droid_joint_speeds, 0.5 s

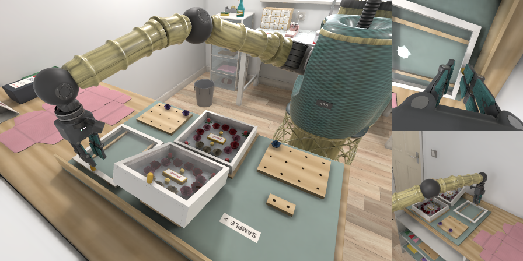R joints 117 26 34 44 -42 -82 83, 989 -437 86, 0 0 -100, 99 16 0, 24. Torso joints 459. Base. Camera 1087 93 528, -56 -53 -64, -67 75 -4

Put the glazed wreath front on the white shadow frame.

[-0.01, -0.01, 0.00, -0.02, 0.00, -0.01, -0.01, 0.79, 0.000, 0.040, 0.000, -0.001]
